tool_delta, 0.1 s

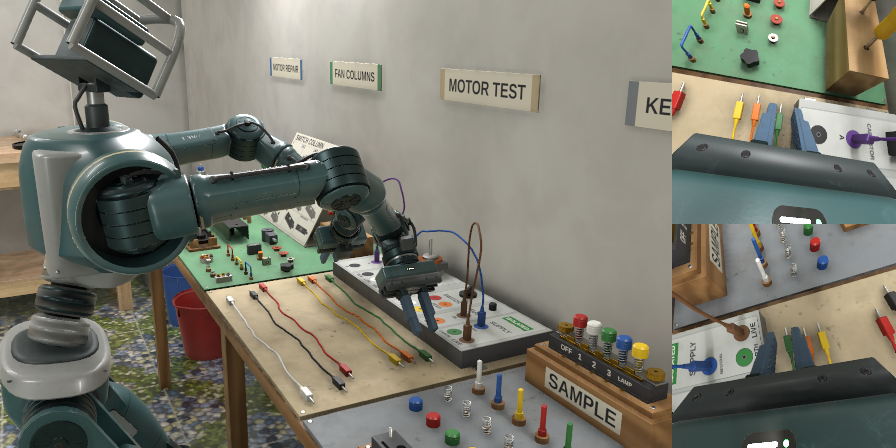R 155 510 1157, 25 71 -66, -93 0 -36, 22. L -20 510 1570, -26 70 67, 93 0 36, 22. Base. Camera 572, 0 26 96, 100 1 0

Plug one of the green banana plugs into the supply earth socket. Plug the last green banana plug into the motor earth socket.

R497500503501500499500 L497500502500500500500 B500500500
